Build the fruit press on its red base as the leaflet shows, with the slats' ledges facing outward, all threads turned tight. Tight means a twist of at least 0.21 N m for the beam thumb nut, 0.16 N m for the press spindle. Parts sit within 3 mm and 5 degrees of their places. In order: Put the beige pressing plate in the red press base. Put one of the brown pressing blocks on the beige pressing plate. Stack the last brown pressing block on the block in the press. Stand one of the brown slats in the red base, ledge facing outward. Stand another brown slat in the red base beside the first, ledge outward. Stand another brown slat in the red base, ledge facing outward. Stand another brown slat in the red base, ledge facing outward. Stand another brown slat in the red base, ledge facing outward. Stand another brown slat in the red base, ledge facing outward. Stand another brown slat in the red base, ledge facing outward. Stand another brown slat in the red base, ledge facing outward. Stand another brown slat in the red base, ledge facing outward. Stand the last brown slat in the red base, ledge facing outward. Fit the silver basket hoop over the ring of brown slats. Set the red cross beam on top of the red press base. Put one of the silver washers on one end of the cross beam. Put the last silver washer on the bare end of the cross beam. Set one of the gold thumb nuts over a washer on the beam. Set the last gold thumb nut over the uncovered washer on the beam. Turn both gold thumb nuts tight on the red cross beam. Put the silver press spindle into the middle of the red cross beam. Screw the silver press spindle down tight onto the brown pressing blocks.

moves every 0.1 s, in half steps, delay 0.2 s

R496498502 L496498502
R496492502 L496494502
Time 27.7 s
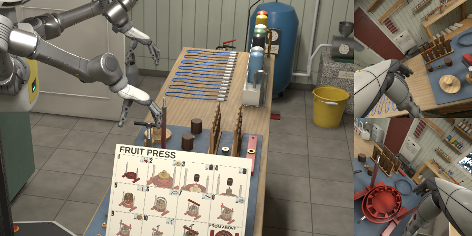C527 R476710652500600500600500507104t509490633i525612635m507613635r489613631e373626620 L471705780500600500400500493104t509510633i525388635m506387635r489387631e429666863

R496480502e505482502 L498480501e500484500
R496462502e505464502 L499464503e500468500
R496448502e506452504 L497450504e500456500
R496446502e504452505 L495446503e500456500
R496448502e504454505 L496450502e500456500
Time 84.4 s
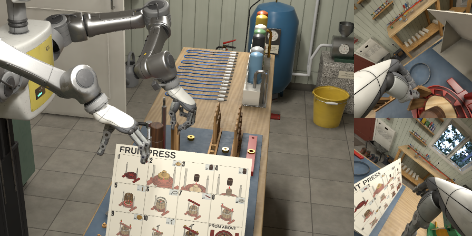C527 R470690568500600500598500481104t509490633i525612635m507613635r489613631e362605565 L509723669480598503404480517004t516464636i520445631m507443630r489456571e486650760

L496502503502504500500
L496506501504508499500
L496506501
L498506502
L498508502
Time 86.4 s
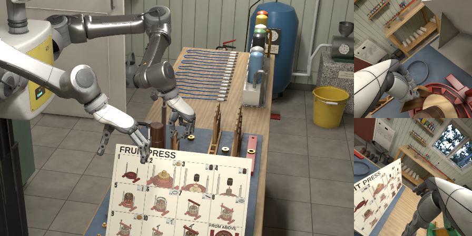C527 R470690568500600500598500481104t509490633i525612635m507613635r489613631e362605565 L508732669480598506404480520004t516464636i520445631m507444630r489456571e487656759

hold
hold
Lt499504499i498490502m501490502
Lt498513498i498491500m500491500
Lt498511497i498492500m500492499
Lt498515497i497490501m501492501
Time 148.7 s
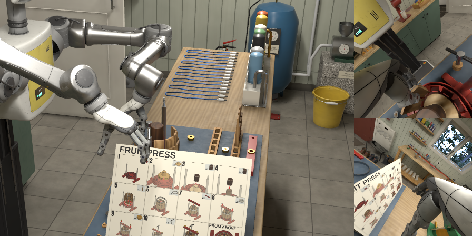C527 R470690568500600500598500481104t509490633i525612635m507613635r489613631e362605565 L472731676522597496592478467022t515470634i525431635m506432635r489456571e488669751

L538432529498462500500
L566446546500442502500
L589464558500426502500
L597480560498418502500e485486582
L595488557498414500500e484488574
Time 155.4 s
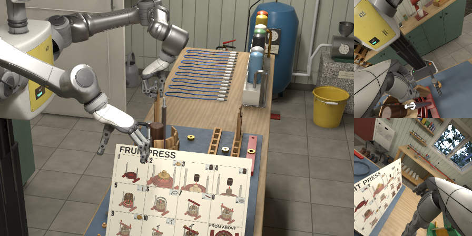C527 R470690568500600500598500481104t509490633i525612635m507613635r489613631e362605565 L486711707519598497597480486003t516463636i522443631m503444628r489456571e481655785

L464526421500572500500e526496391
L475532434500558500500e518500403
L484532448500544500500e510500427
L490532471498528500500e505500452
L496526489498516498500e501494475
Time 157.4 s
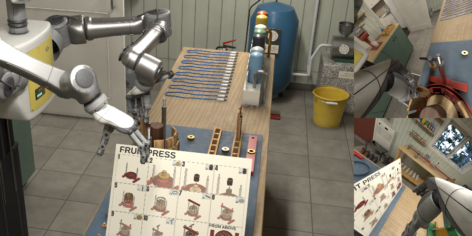C527 R470690568500600500598500481104t509490633i525612635m507613635r489613631e362605565 L478725685513598485560480422003t516463636i522443631m503444628r489456571e487656755

L496510501
L498508500
L498508502
L498510502
L498512502
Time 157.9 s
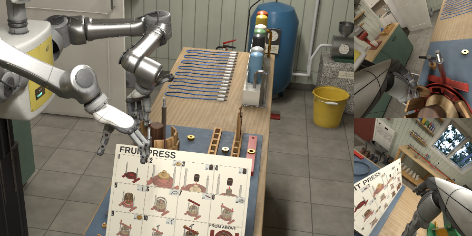C527 R470690568500600500598500481104t509490633i525612635m507613635r489613631e362605565 L478727685514598485560480422003t516463636i522443631m503444628r489456571e488658755

L498510502
L498510502
L498510502
L499510504
hold
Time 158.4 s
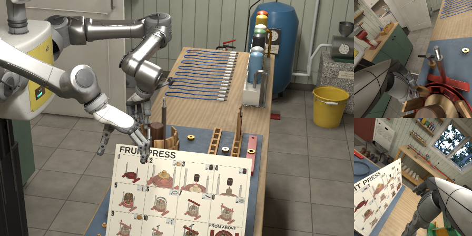C527 R470690568500600500598500481104t509490633i525612635m507613635r489613631e362605565 L478731685513598485560480422003t516463636i522443631m503444628r489456571e488661755

L498500502
hold
hold
Lt503482494i501500500m499495503
Lt498515499i498492500m497489503
Lt498512498i497492500
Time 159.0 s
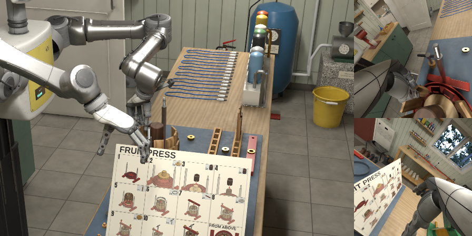C527 R470690568500600500598500481104t509490633i525612635m507613635r489613631e362605565 L478732685514598485560480422004t516463636i522442631m503444629r489456571e488661755

Lt498513498i497492500m497490501
Lt499509498i500491501m501493502
Lt500500501i503496503m503497503
Lt501496501i504502502m504501503
Lt501494501m504503502
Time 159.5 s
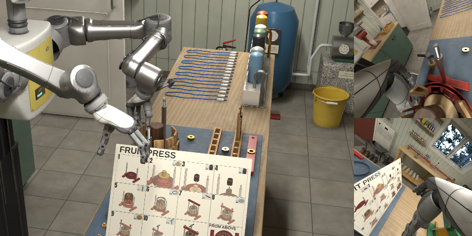C527 R470690568500600500598500481104t509490633i525612635m507613635r489613631e362605565 L478732685514598485560480422031t514477633i521429632m501429633r489456571e488661755

Lt501495500i502502502m503502501
hold
Li501499501m501500500
Lm501500500
hold
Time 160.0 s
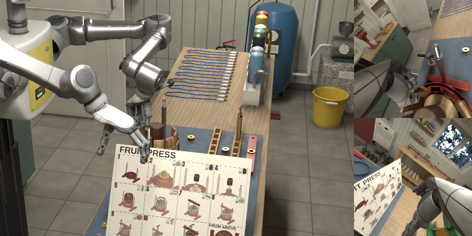C527 R470690568500600500598500481104t509490633i525612635m507613635r489613631e362605565 L478732685514598485560480422022t515470634i524432636m506432635r489456571e488661755

hold
hold
hold
hold
hold
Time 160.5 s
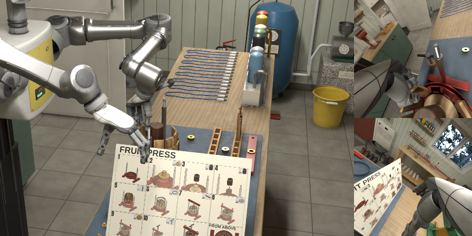C527 R470690568500600500598500481104t509490633i525612635m507613635r489613631e362605565 L478732685514598485560480422022t515470634i525432635m507432635r489456571e488661755

hold
hold
hold
L498476502
L501450504500496500500
L522430506500476500500
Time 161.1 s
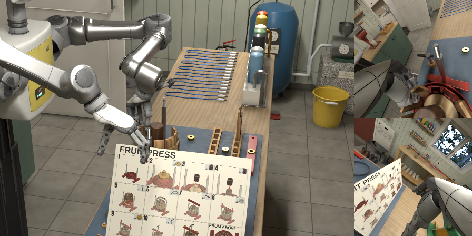C527 R470690568500600500598500481104t509490633i525612635m507613635r489613631e362605565 L478731685513598485560480422022t515470634i525432635m507432635r489456571e488660755

L546424507502454500500e494452513
L574432516502432500500e494456520
L592450523500416500500e494470530
L596468530500410500500e494486534
L590478535502410500500e494496534
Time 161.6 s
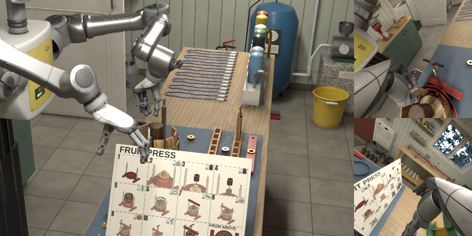C527 R470690568500600500598500481104t509490633i525612635m507613635r489613631e362605565 L490714687518598492585480450022t515470634i525432635m507432635r489456571e486650760

L583486541502412500500e494498534
L577492542500412500500e493500538
L575498542500412500500e493500536
L574502545500410500500e493500536
L572504547500410500500
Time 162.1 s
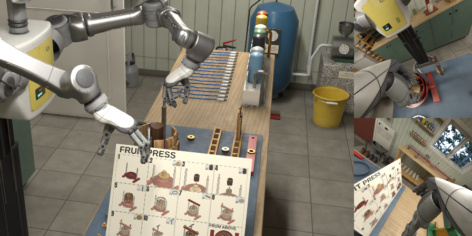C527 R470690568500600500598500481104t509490633i525612635m507613635r489613631e362605565 L513710697517598509594482528022t515470634i525432635m507432635r489456571e484648770

L570508547500410498500
L566512548500412498500
L565514551500412500500e487498537
L565516552500412500500e485494536
L565518552500410498500e486494533
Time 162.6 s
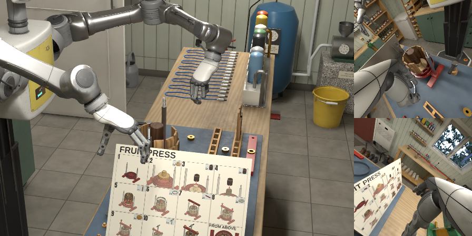C527 R470690568500600500598500481104t509490633i525612635m507613635r489613631e362605565 L532712709503598519543482588022t515470634i525432635m507432635r489456571e481648781

L565522552500410498500e486498531
L566524554498412498500e490500524
L564530557498412498500e492500520
L565534561500410498500e494498511
L567540562500410498500
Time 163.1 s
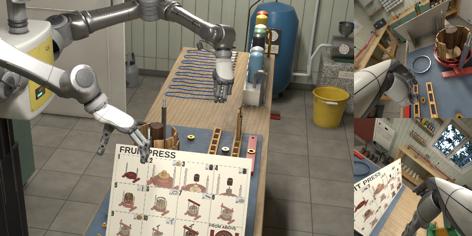C527 R470690568500600500598500481104t509490633i525612635m507613635r489613631e362605565 L550718723487598514465482592022t515470634i525432635m507432635r489456571e478647789

L569544562499412496500
L567556560499418496500e510512480
L559564554500426498500e518520466
L537570535502448498500
L516570517502470498500
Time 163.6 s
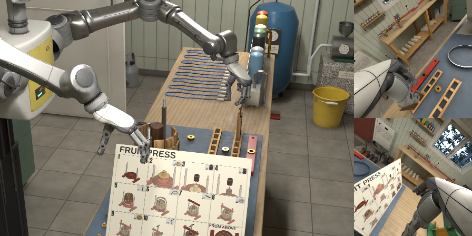C527 R470690568500600500598500481104t509490633i525612635m507613635r489613631e362605565 L568730739481598499410483539022t515470634i525432635m507432635r489456571e479649787

L503556504502486498500
L496540501502496498500
L496520499
hold
hold
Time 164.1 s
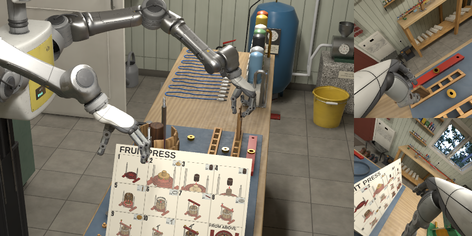C527 R470690568500600500598500481104t509490633i525612635m507613635r489613631e362605565 L572744742482598496403483519022t515470634i525432635m507432635r489456571e481655784

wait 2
L496498501
hold
L496498501
hold
L496498501
hold
L496498501t501492500i500508500m500508500
Lt504479497i499516494m499515492
Li498516494m499515492
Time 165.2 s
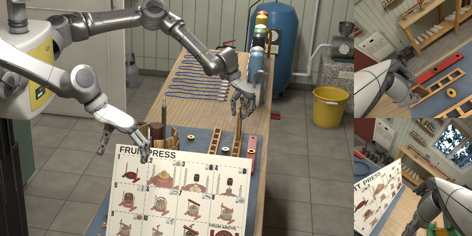C527 R470690568500600500598500481104t509490633i525612635m507613635r489613631e362605565 L572745742482598496403483520020t515469634i525433635m507433635r489456571e481655784

Lt503484496i498514493m499515491
Lt505473491i497515492m500514490
Lt506468487m500514490
Lt507465486m501512491
Li499513494
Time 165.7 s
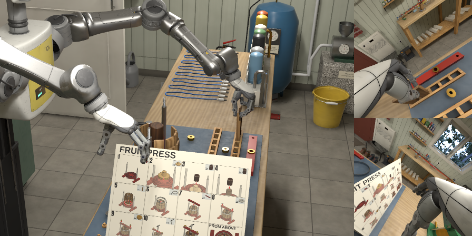C527 R470690568500600500598500481104t509490633i525612635m507613635r489613631e362605565 L572744742482598496403483520004t516463636i523443632m502443630r489456571e481655784

Lt506466486
hold
hold
L496476501
L494450499500506500500e500476498
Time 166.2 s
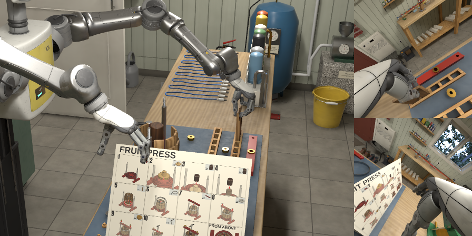C527 R470690568500600500598500481104t509490633i525612635m507613635r489613631e362605565 L572744742482598496403483520004t516463636i525443632m509442630r489456571e481655784

L485424487500530500500
L474412472500558500500
L459418457500578500500
L448434445500588502500
L444450442500590502500e508512486
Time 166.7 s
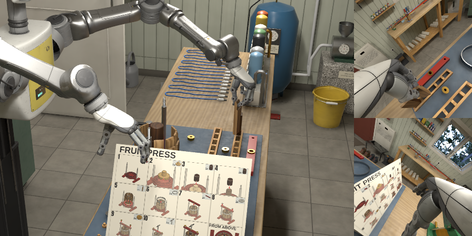C527 R470690568500600500598500481104t509490633i525612635m507613635r489613631e362605565 L567727737483598503416484552004t516463635i525443632m509442630r489456571e479649788

L442460442498590502500e513508473
L442464444498590502500
L441468446500590502500
L439472449500590502500
L442472452500592502500e521510441
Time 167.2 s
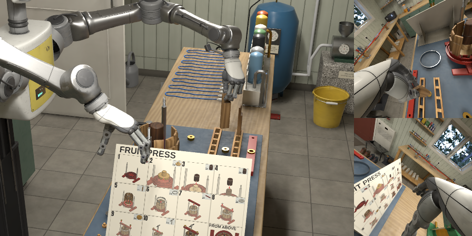C527 R470690568500600500598500481104t509490633i525612635m507613635r489613631e362605565 L553717723491598516480483596004t516463635i525443632m509442630r489456571e481650783

L442476454500592502500e522504435
L440478455500590502500e518502437
L439478457500590502500e517504440
L437478461502590502500e513502442
L438480463502590502500e510500445
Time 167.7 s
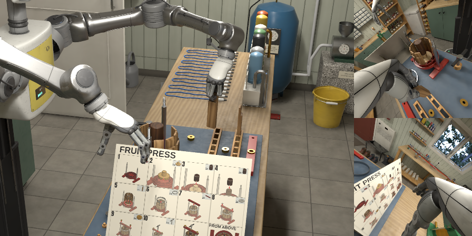C527 R470690568500600500598500481104t509490633i525612635m507613635r489613631e362605565 L539711711506598518557482580004t516463635i525443632m509442630r489456571e484651772

L438482465502590502500e507498450
L436484466502590502500e505496454
L433486468500590502500e505496462
L431490469500590502500e501486465
L430492473500590500500e495458466
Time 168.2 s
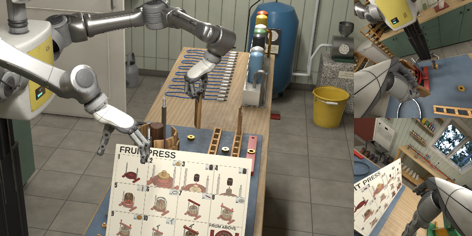C527 R470690568500600500598500481104t509490633i525612635m507613635r489613631e362605565 L524707701518598509597481513004t516463635i525443632m509442630r489456571e486649763

L426496476502592500500e492450469
L422498478502590500500e490448471
L421508481500588502500e492464479
L420516485500588502500e498488488
L423530491500584502500e503510493
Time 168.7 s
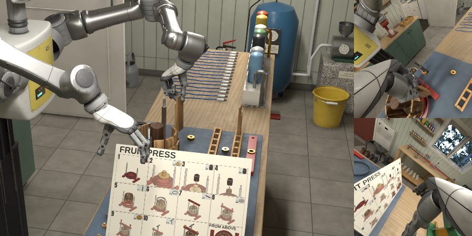C527 R470690568500600500598500481104t509490633i525612635m507613635r489613631e362605565 L505707693520598493575480437004t516463635i525443632m509442630r489456571e484637757

L430542495500578500500e506520497
L445550499498566500500e507528497
L462550501498552502500
L478546502500534502500
L488536502500520500500
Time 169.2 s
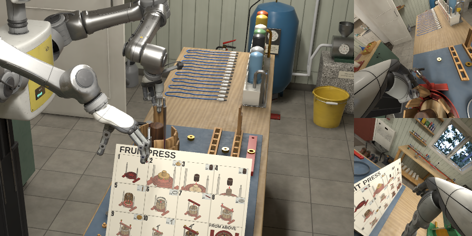C527 R470690568500600500598500481104t509490633i525612635m507613635r489613631e362605565 L489718691511598483521481404004t516463635i525443632m509442630r489456571e485641757

L496518503500510500500
hold
hold
hold
hold
hold
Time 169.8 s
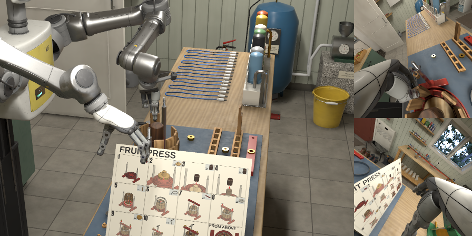C527 R470690568500600500598500481104t509490633i525612635m507613635r489613631e362605565 L487723691509598482512481403004t516463635i525443632m509442630r489456571e486645756

hold
L499498504
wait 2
L498498502
hold
L498500500500496500500
L498502500500490500500
L500502500500488502500
